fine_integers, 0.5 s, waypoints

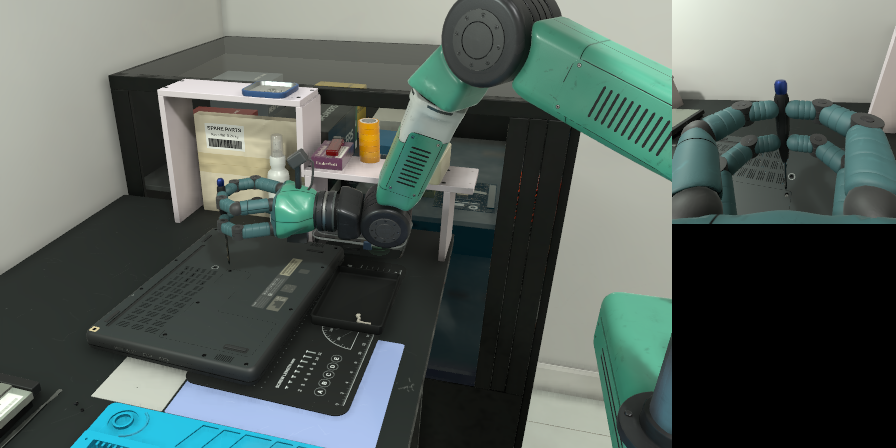R 281 699 922, -12 99 0, 99 12 -1, 5, tips 19 -11 130, 18 9 130, -18 10 129, -18 -11 130. Camera -444 314 1280, 87 24 -44, 27 -96 0
28140,69930,92153,-11230,-12618,-11122,489,1859,-1142,13018,1842,947,12977,-1842,997,12947,-1842,-1142,13006

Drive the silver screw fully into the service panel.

28054,69874,92079,-9782,-13414,-9713,0,1859,-53,12322,1842,-965,11575,-1842,-894,11545,-1742,897,11657
